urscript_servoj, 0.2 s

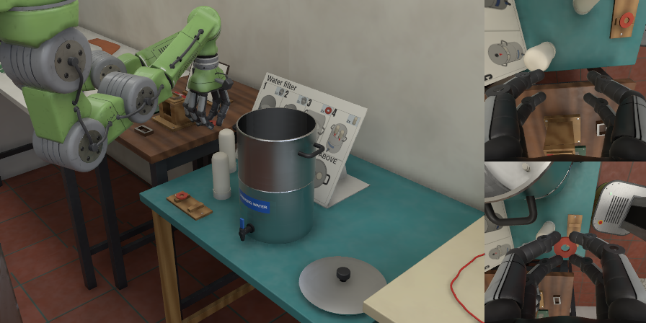R joints -28 6 81 25 123 145 -41, 510 31 282, 0 0 -100, -98 -20 0, 10, tips 19 -13 146, 18 13 146, -18 13 146, -18 -11 145. L joints 5 18 50 35 133 130 130, 608 241 193, 0 0 -100, -100 -2 0, 57, tips 18 37 146, 18 -36 146, -18 -37 147, -18 36 146. Torso joints 752. Base. Camera -124 -1166 886, 46 75 -47, 85 -53 -3
servoj([-0.4879, 0.0981, 1.4156, 0.4302, 2.1386, 2.5271, -0.7209]) # right
rq_move(235) # right
set_thumb([0.019, -0.013, 0.146]) # right
set_index([0.018, 0.013, 0.146]) # right
set_middle([-0.018, 0.013, 0.146]) # right
set_ring([-0.018, -0.011, 0.145]) # right
servoj([0.0793, 0.3227, 0.8720, 0.6096, 2.3191, 2.2688, 2.2655]) # left
rq_move(139) # left
set_thumb([0.018, 0.037, 0.146]) # left
set_index([0.018, -0.036, 0.146]) # left
set_middle([-0.018, -0.037, 0.147]) # left
set_ring([-0.018, 0.036, 0.146]) # left
set_torso([0.752])
set_base([0.000, 0.000, 0.0000])

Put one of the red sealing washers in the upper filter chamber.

servoj([-0.4224, 0.2356, 1.4609, 0.2784, 2.0800, 2.5999, -0.8623]) # right
rq_move(238) # right
set_thumb([0.019, -0.012, 0.146]) # right
set_index([0.018, 0.013, 0.145]) # right
set_middle([-0.018, 0.012, 0.146]) # right
set_ring([-0.018, -0.011, 0.147]) # right
rq_move(138) # left
set_ring([-0.018, 0.037, 0.146]) # left
set_base([0.000, 0.000, 0.0001])
